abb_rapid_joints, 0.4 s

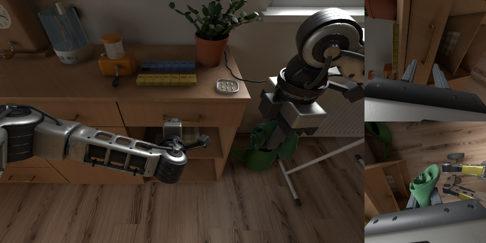R joints 76 52 -68 123 -90 105 -25, 359 -191 882, -1 0 -100, -100 -9 1, 22. L joints 69 18 -110 104 -1 -86 18, 501 25 757, 90 0 -44, -44 1 -90, 40. Torso joints 305. Base. Head 0 46. Camera 121 0 1179, 70 0 -72, 0 -100 0
T_ROB_R: MoveAbsJ [76.5,51.8,-67.6,123.2,-90.4,104.5,-25.3], vmax, fine, tool0;
T_ROB_R: g_MoveTo 22.0;
T_ROB_L: MoveAbsJ [69.3,18.0,-109.8,104.5,-1.1,-85.5,18.4], vmax, fine, tool0;
T_ROB_L: g_MoveTo 40.3;
Set_torso [305.0];
Set_base [0.0,0.0,0.0];
Set_head [0.0,45.8];

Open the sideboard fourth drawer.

T_ROB_R: MoveAbsJ [76.4,51.9,-67.7,123.2,-90.5,104.4,-25.4], vmax, fine, tool0;
T_ROB_R: g_MoveTo 21.2;
T_ROB_L: MoveAbsJ [68.4,14.0,-110.6,98.2,-1.8,-83.7,20.0], vmax, fine, tool0;
